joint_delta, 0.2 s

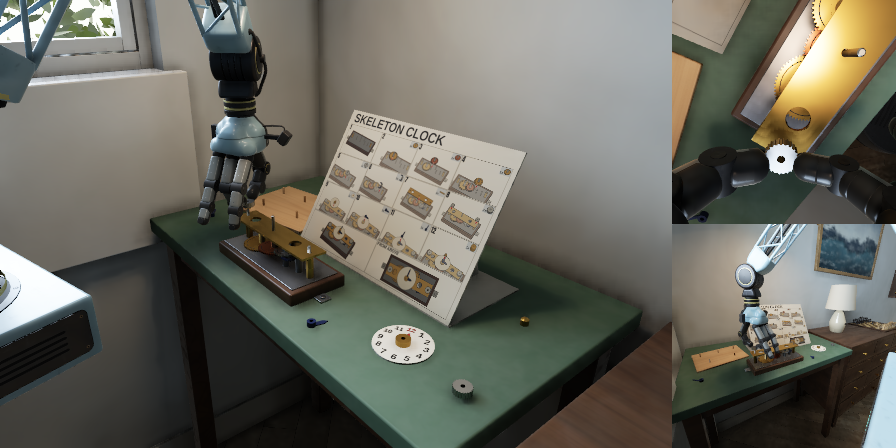R joints 24 28 39 118 -26 43 -163, 611 78 108, -1 -1 -100, -97 -26 1, 17, tips 0 -23 159, 30 95 176, 0 17 161, -30 105 172. Torso joints 459. Base. Camera -81 -659 494, 74 54 -40, 59 -80 0

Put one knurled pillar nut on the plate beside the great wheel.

R496504495502495493504485t500508496i500500500m500487494r500504498 B500500500
